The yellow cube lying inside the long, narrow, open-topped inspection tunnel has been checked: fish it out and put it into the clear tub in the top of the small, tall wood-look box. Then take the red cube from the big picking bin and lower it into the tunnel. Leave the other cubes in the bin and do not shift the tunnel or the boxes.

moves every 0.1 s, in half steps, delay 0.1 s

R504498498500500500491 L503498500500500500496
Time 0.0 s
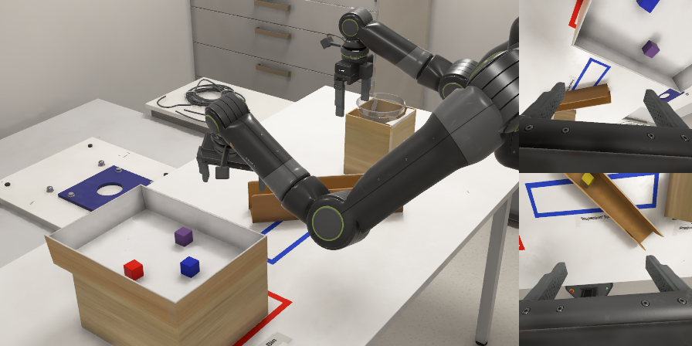C529 R549692685500600500561500579110e609663650 L477692590501590543403491521110e526671520

R496506502500504506500 L496500496499504504500
R482518505502512513474 L486506492496512513490
R468534511504522523500 L474510489491522522500
R455546513504528531478 L466514487487530529494
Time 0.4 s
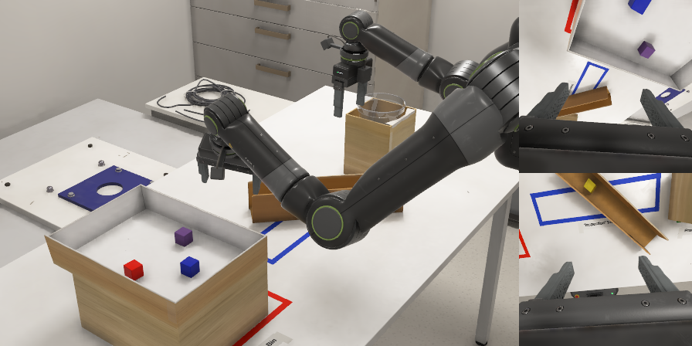C529 R546695686493600501566503575084e610663649 L475693589498591541405485528100e526671520

R450554516502534535500 L460516484487534534500
R448558517502536535485 L457516484487534534494
R448562517501538534500 L458516483487536534500
R448564517498540534491 L457516484486536536495
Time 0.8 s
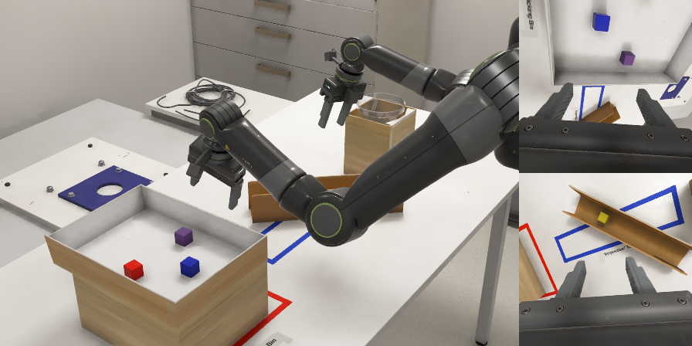C529 R535708689470595508580521556055e612668647 L465697586485593534422468553089e526671521

R451568517497542530500 L457516484486536536500
R454572517494542524500 L461516486485538533495
R462564514491536519500 L460516484485538533500
R476548508490528510500 L459516486485536533495
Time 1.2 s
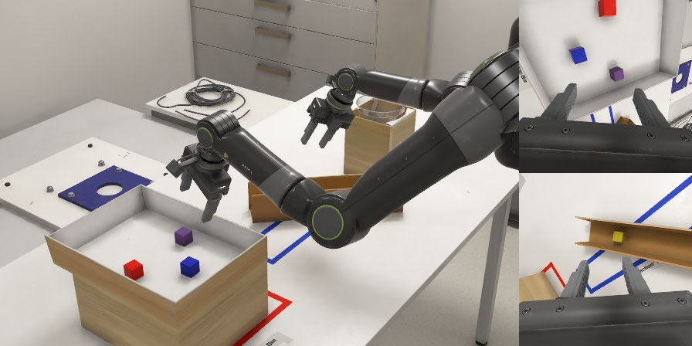C529 R523723693456588515588539528046e610668644 L455701583470590531451458576079e526671521

R489526503495518506500 L460516487485538533500
R499508499 L463516487485538533496
L463516487485538533500
L461516488484538532496
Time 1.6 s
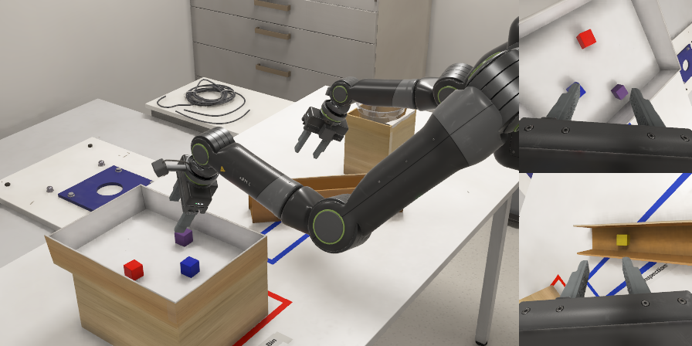C529 R520729695454587517589543517046e605663645 L446705580457585531486459590070e527672519

L461520488484538532500
L461522488483540530497
L461524488481540529500
L461522488482540527500
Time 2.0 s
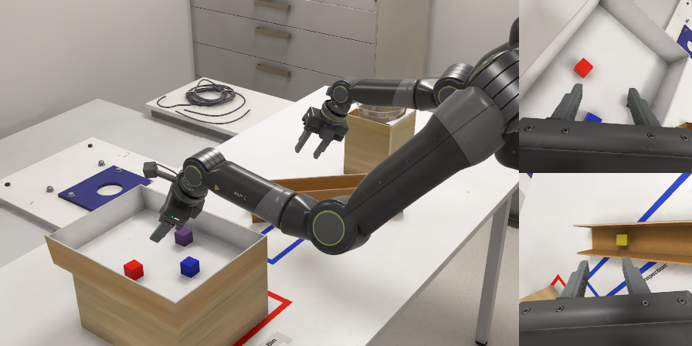C529 R520729695454587517588543518046e605663645 L436710577448578535522473594063e526672517

L464524488481540526500
L467526488480540525500
L473524491482532519500
L481518493486524515497
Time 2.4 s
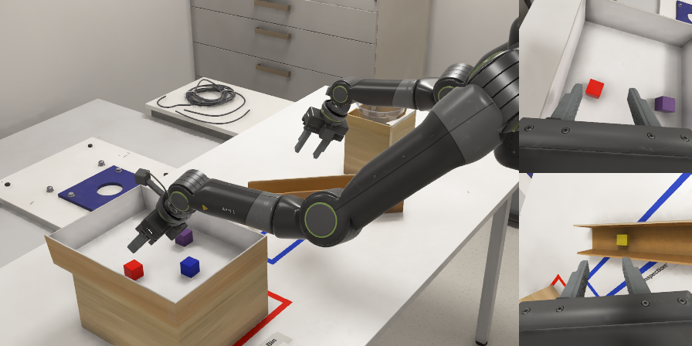C529 R520729695454587517588543518046e605663645 L428717575446574540553493585063e523668518

L493508496492516509500
hold
L504496498
hold
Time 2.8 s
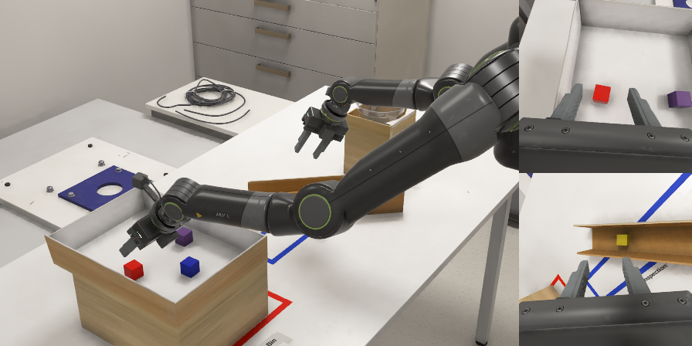C529 R520729695454587517589543518046e605663645 L425719574446573542561500579061e521665519

hold
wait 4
L508494500
L511494500
hold
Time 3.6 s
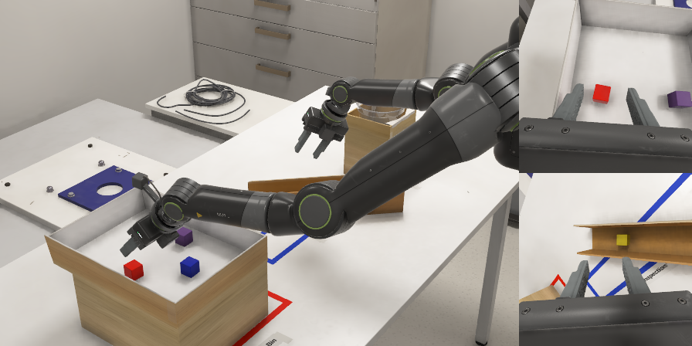C529 R520729695454587517589543518046e605663645 L425719574446573542561500579060e521666519

hold
hold
L503494500
hold
hold
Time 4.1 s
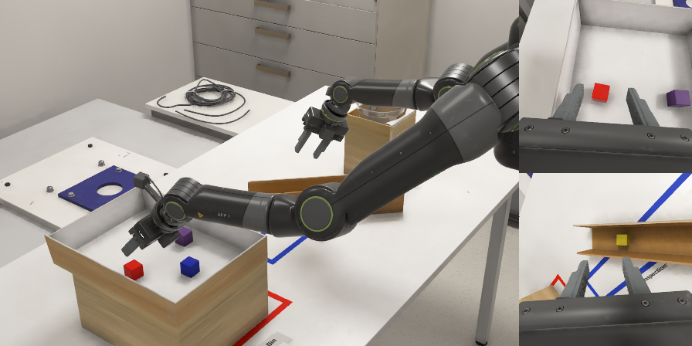C529 R520729695454587517589543518046e605663645 L426719575446573542561500579060e521666519

Re493498504 Le496502507
R506494497
Re496508504 Le496508504
Re496508504 Le496510504
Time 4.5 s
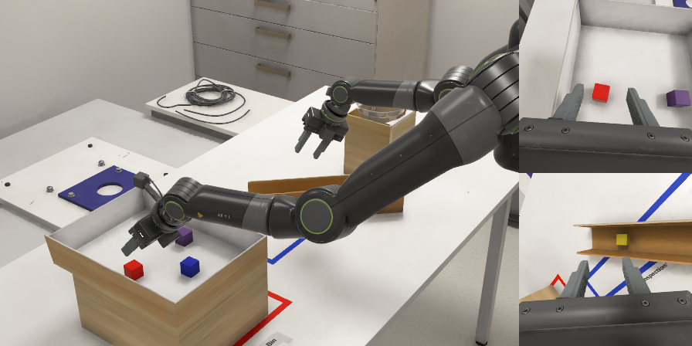C529 R520729694454587517589543518046e606665644 L426719574446573542561500579060e521667518

Re496510504 L506496500e496512504
Re495510506 Le493512504
Re496514504 Le493514504
Re496516504 Le493516504
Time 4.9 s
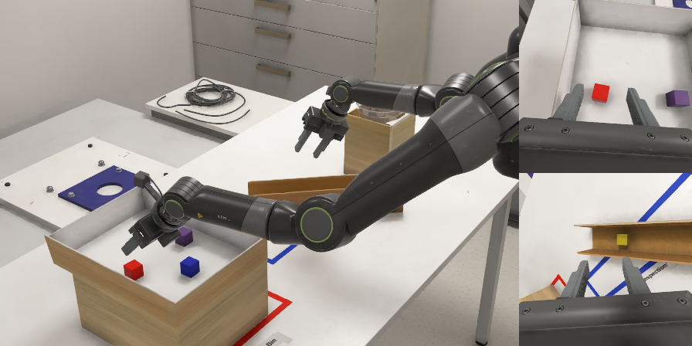C529 R520729694454587517588543518046e607670644 L426718575446573542561500579060e521671517

Re495518506 Le493518504
Re495520506 Le492520503
Re495520506 Le492520503
Re495520506 Le492522503
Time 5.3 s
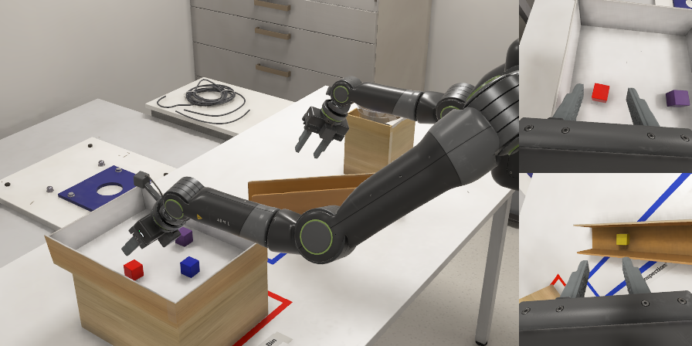C529 R520729694454587517589543518046e608676645 L426718575446573542561500579060e521677516

Re493522507 Le492522503
Re493524507 Le490524505
Re493524507 Le489524503
R503496500e492524509 Le489524503
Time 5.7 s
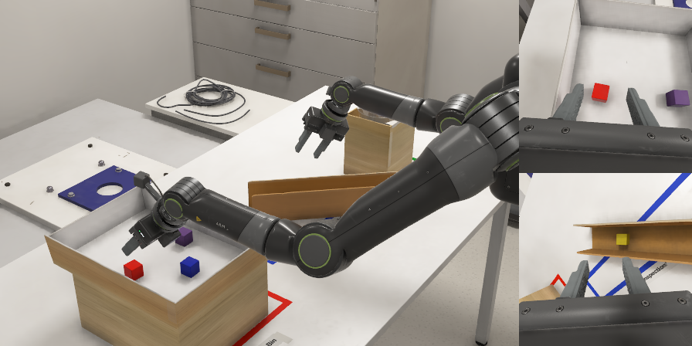C529 R521729694454587517589543518046e608683645 L426718574446573542561500579060e520683514

Re492524509 Le489524503
Re492524509 Le489524506
Re492524509 Le489524506
Re490524510 Le489524506
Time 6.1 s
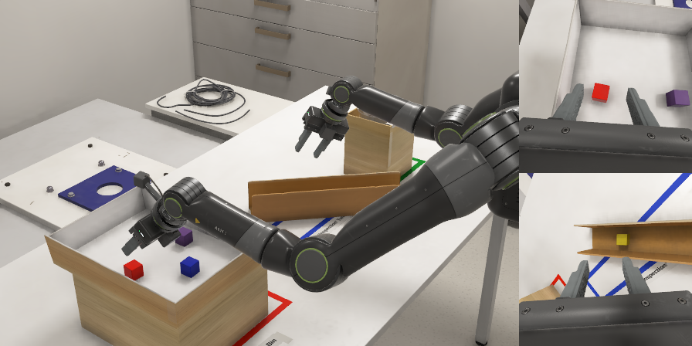C529 R520728694454587517589543518046e608690646 L426718574446573542561500579060e518689513

Re490524510 Le489524506
Re490522510 Le487524507
Re490522510 Le487522507
Re490520510 Le487522507
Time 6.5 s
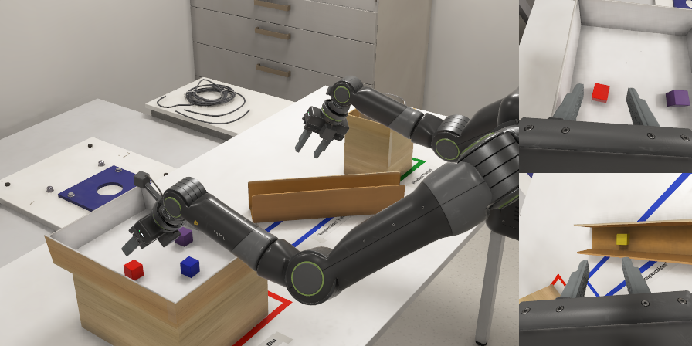C529 R520728694454587517588543518046e607697648 L426718574446573542561500579060e516696513

Re490520510 Le487520507
Re490518510 Le487520507
Re489518509 L503496500e489520509
Re489518509 Le488520510
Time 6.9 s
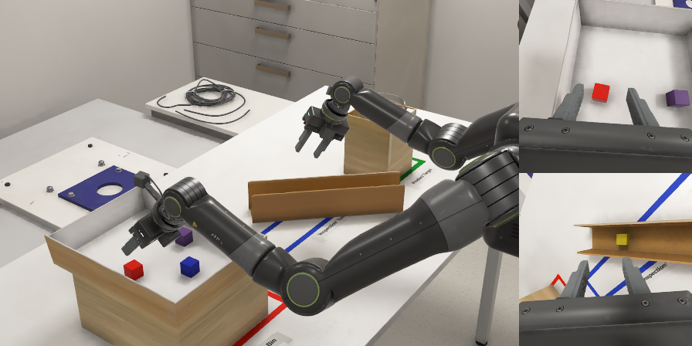C529 R521728694454587517588543518046e606703650 L426718574446573542561500579060e514701512

Re488518510 Le488520510
Re488518510 Le488520510
Re488518510 Le488520510
Re488518510 Le488520510
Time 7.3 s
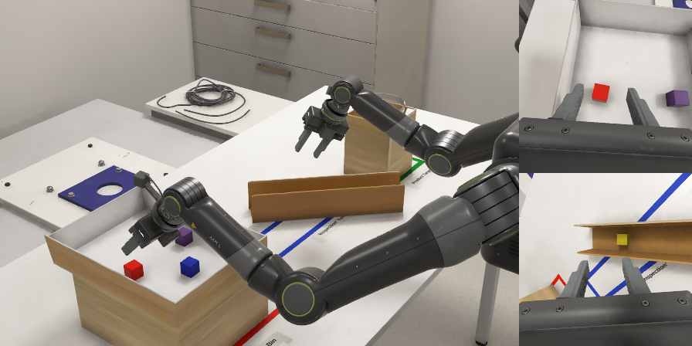C529 R520728694454587517588543518046e605709651 L426718574446573542561500579060e511706513

Re488516510 Le489520512
Re488516510 Le489518512
Re489516509 Le489518512
Re489514509 Le489516512
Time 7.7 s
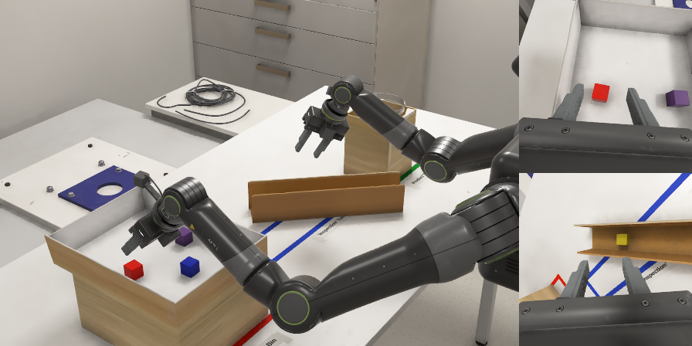C529 R521728694454587517589543518046e603714654 L426718574446573542561500579060e509711513

Re489512509 Le490516513
Re489512509 Le490516513
Re489512509 Le490516513
Re489512509 Le490516513
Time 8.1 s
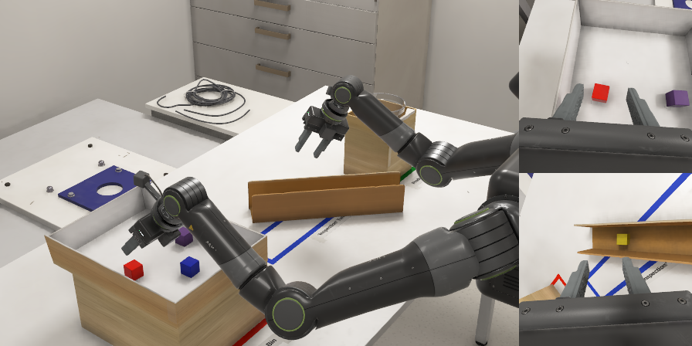C529 R520728694454587517588543518046e601718655 L426718574446573542561500579060e507715514

Re489512509 Le490516513
Re487512507 Le492516514
Re489510506 L503498500e491514516
R503500500e489510506 Le492514514
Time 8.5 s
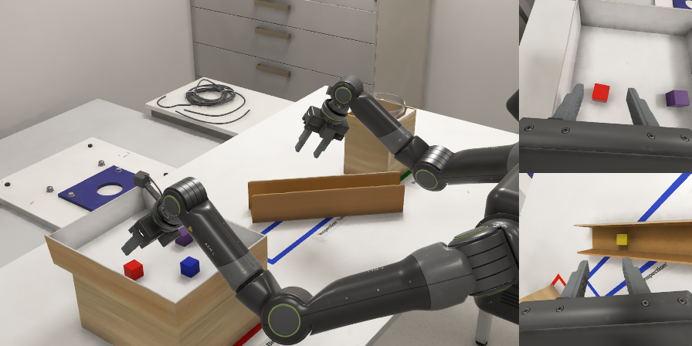C529 R520728694454587517589543518046e600722657 L426718574446573542561500579060e505719515

Re489510506 Le492514514
Re490508505 Le492512514
Re492506503 Le495510514
Re492504503 Le496508513
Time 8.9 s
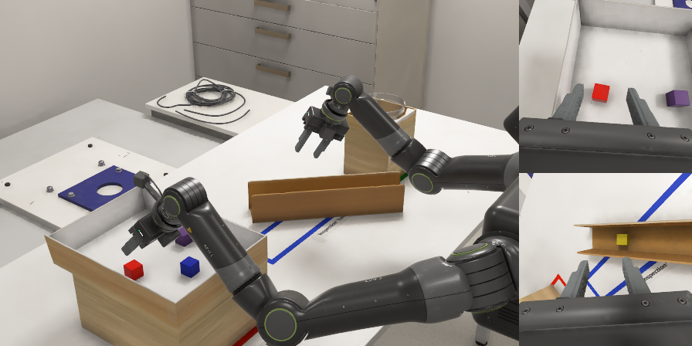C529 R520729694454587517589543518046e598725659 L426718574446573542561500579060e503722517

R504500498e493504502 L504500498e496508513
Re493504502 Le496506513
Re493502502 Le498506511
Re494502500 Le498506511
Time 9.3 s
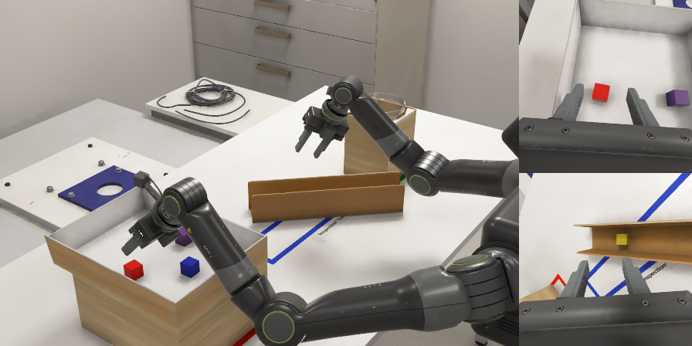C529 R521728694454587517589543518046e597727660 L426718574446573542561500579060e502724518

Re494500500 Le498504511
hold
Re496500502 Le499502510
hold
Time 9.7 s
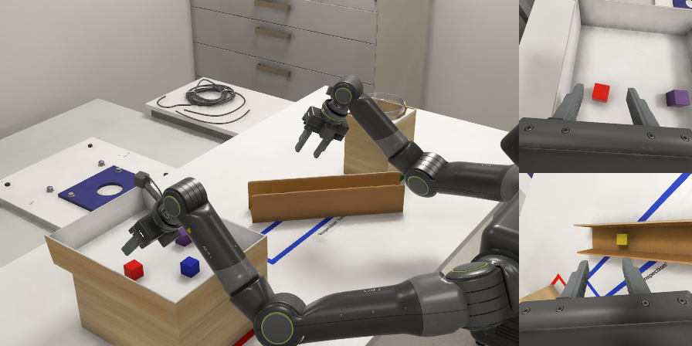C529 R520728694454587517589543518046e596727660 L426718574446573542561500579060e501725519

Re496500499 Le499502510
L503498500
hold
hold
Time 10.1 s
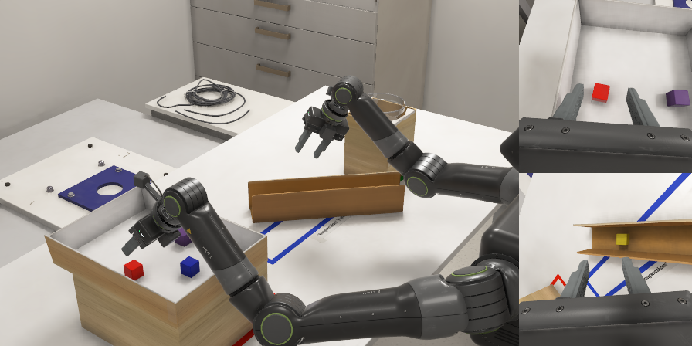C529 R521729694454587517589543518046e596728660 L426718574446573542561500579060e501726519

hold
hold
R492522506497500497500
R479546516494500492500
R470564524491500489500
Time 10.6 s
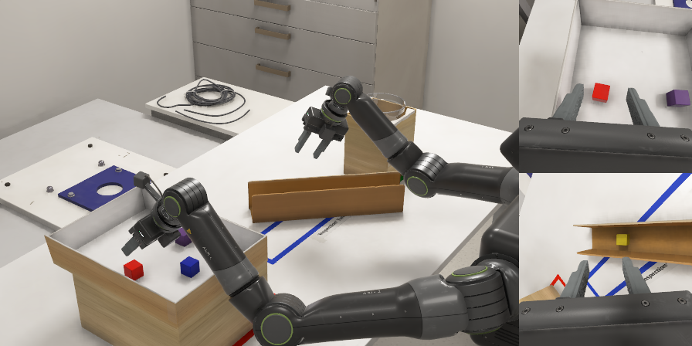C529 R520730695455588516589542517046e595728660 L426718574446573542561500579060e501726519

R463572525491500489500
R468564522493500490500
R479548516496500493500
R493524507
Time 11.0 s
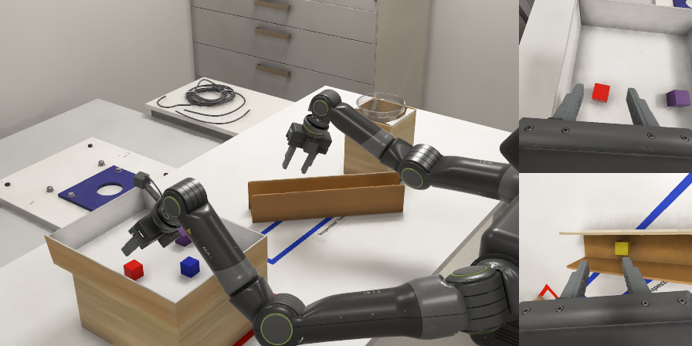C529 R512745700463592510592535515046e591719657 L426719574446573542561500579060e501726519

R501506501
hold
R506498497500500500500
hold
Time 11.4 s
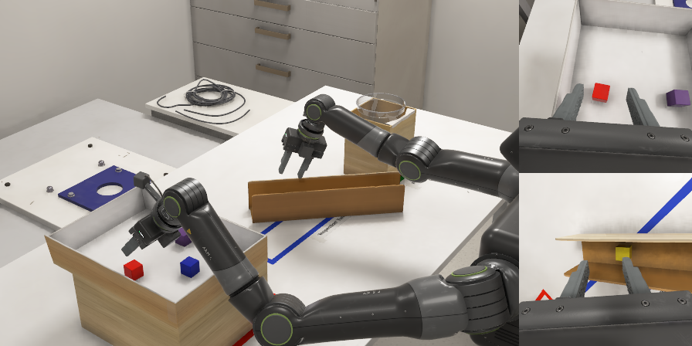C529 R510748702464593510593534514046e589715656 L426718574446573542561500579060e501726519

hold
hold
hold
R510522490497500500500
R512548484494500500500
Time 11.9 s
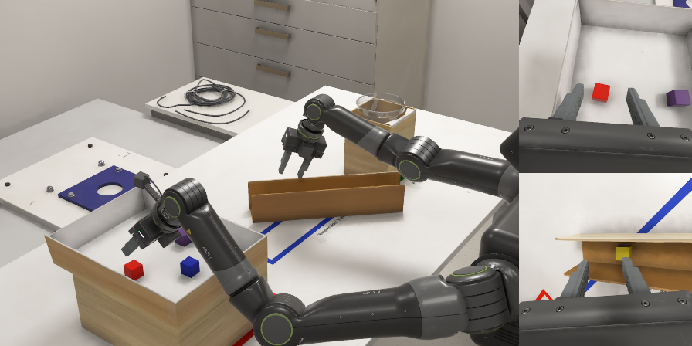C529 R510748702464593509593534514046e589714656 L426718574446573542561500579060e501726519

R511572491
R507580498497498500500
R507572498
R506554500500500500500
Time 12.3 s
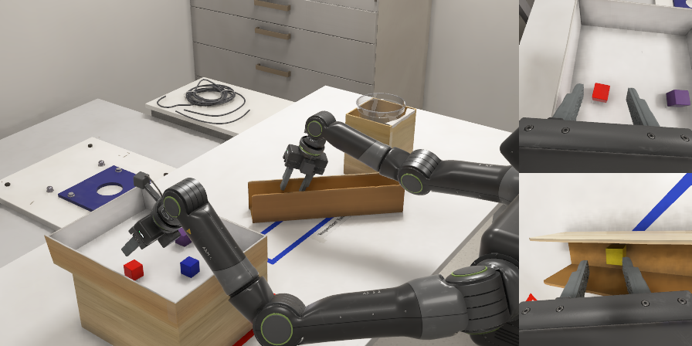C529 R511763700465593506593534514046e591724656 L426718574446573542561500579060e501726519

R506540500
R507530498
R507516498
hold
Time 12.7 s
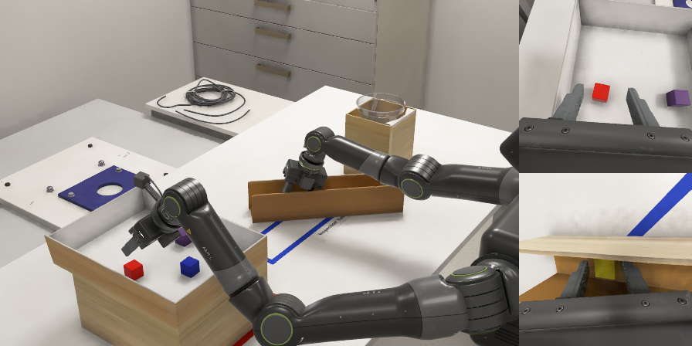C529 R511773701465594506593534514046e591727655 L426718574446573542561500579060e501726519

hold
R507496496500500500476
hold
hold
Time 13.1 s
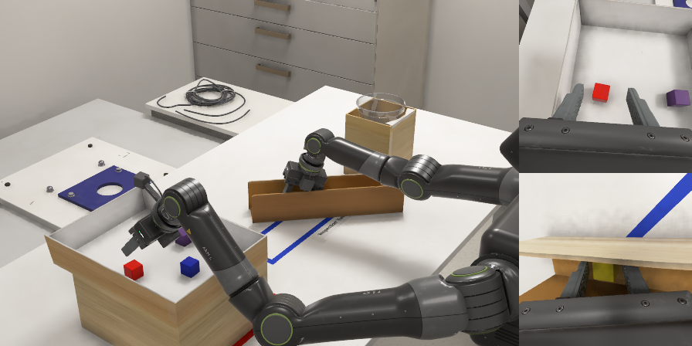C529 R511774701465594506593534514046e591727655 L426718574446573542561500579060e501726519

hold
hold
R506506497
L503498503
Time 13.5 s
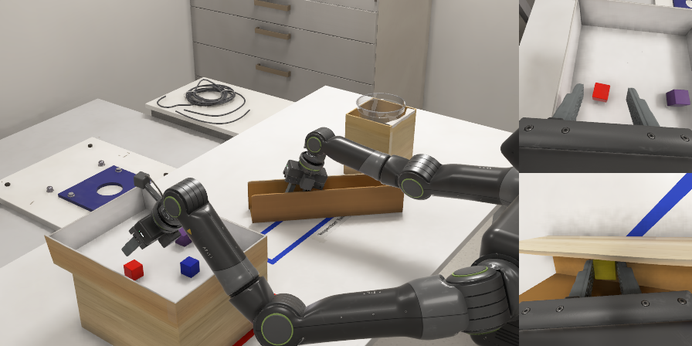C529 R511773701465593506593534514031e591726655 L426718574446573542561500579060e501726519

hold
hold
hold
R507480496
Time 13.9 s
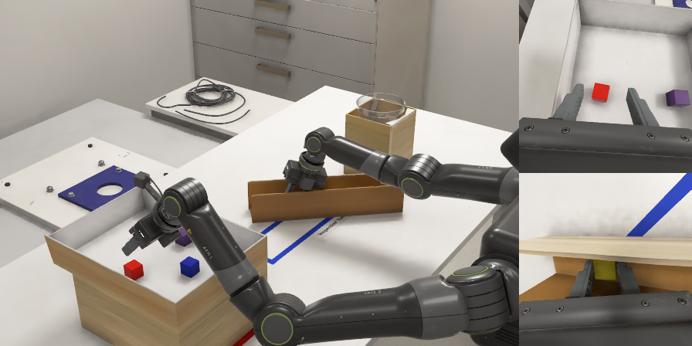C529 R511773701465593506593534514031e591726655 L426718574446573542561500579060e501726519

R507450493502500504500
R507414493506500511500
R511392494510500515500
R521386506516500515500
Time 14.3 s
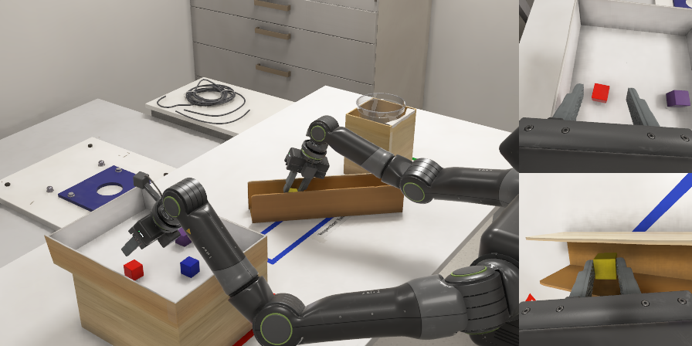C529 R511759700460591509591538515030e593730656 L426718575446573542561500579060e501726519

R533392523519498512500
R552408544523498505500
R567422560527498501500 L503498500
R574428567528498499500
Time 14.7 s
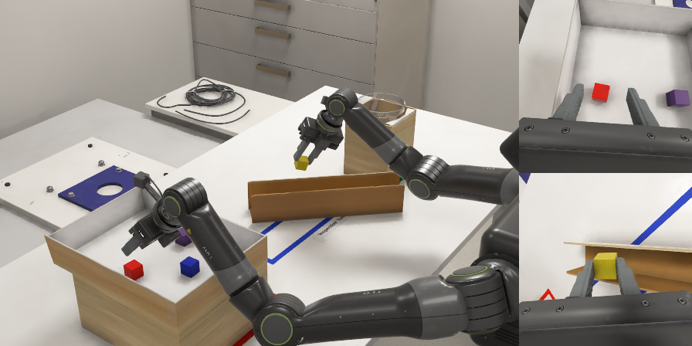C529 R520737706454586523588541523030e597730661 L426718574446573542561500579060e501726519

R577430570527498498500
R578430568527498498500
R577432567528498496500
R577434570528498496500
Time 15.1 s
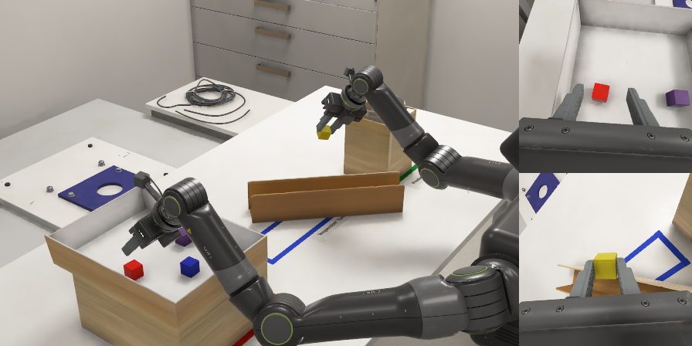C529 R537722722454580540588534533030e607728670 L426718574446573542561500579060e501726519

R577436570524498495500
R583442570521498492500
R586452572518498490500
R589466572511496486500
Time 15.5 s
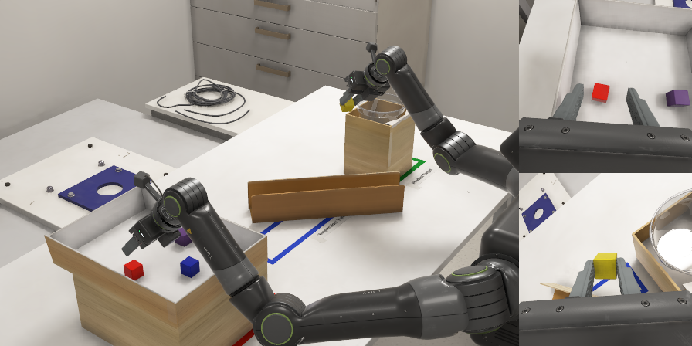C529 R554709738458574553589523539030e617722678 L426718574446573542561500579060e501726519

R591478572504496479500
R593496571495496473500
R587510562488498472500
R568518547488498475500
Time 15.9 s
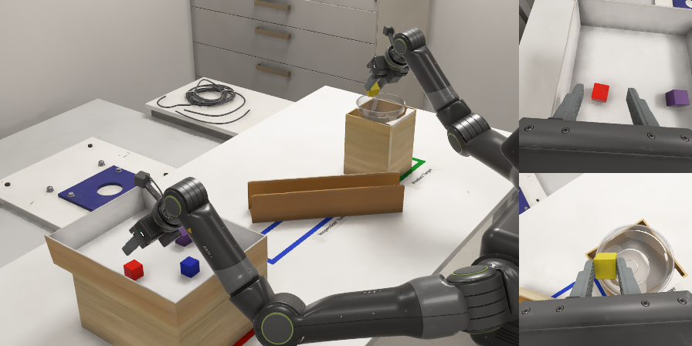C529 R574706754469580551590508543030e626711683 L426718575446573542561500579060e501726519

R546520530488498481500
R524512512494500489500
R508502500
hold
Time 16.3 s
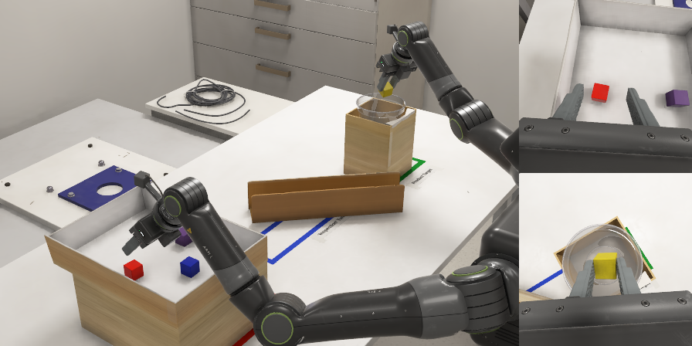C529 R582710760478587545590500543030e627702683 L426718575446573542561500579060e501726519

hold
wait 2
R503498494
R504498493
hold
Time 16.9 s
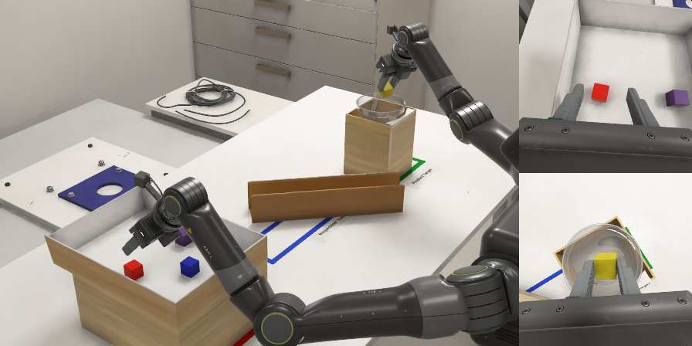C529 R582710760478586545590500543030e627703683 L426718575446573542561500579060e501726519

hold
hold
R496520502499500499500
R490546505497500500500
R487564507497500500500
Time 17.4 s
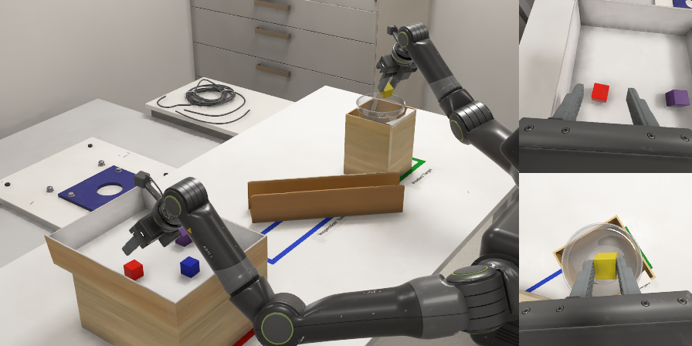C529 R582711760479587545590500543030e627703683 L426718575446573542561500579060e501726519

R489570512499498499500
R490570513499498499500
R490566513
R493554510500500500500
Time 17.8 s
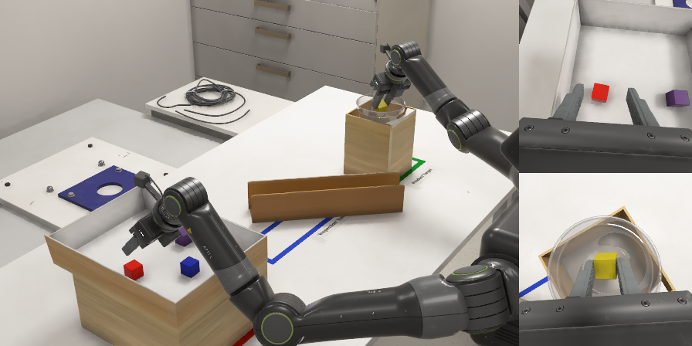C529 R579727763479588543590500544030e626709683 L426718575446573542561500579060e501726519

R496540507
R499532504500500500500
R500526503
R500516500
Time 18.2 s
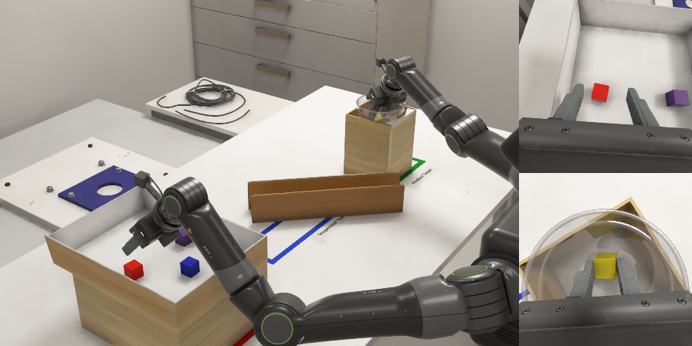C529 R577737766479588543590500544030e625712682 L426718575446573542561500579060e501726519

hold
hold
hold
R503500497500500500500
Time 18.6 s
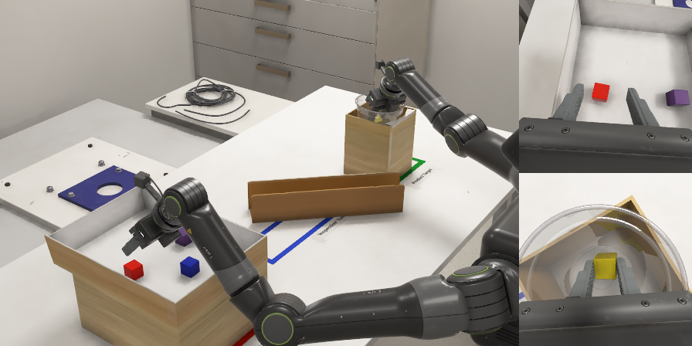C529 R577738766480588543590499544030e624712682 L426718574446573542561500579060e501726519

hold
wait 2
R503498497
hold
hold
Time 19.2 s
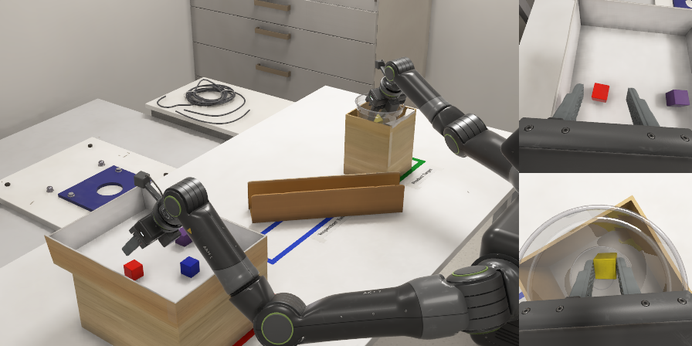C529 R577738766480588543590499544030e624711682 L426718574446573542561500579060e501726519

hold
R503500494500500500514
R503500494500500500513
hold
hold
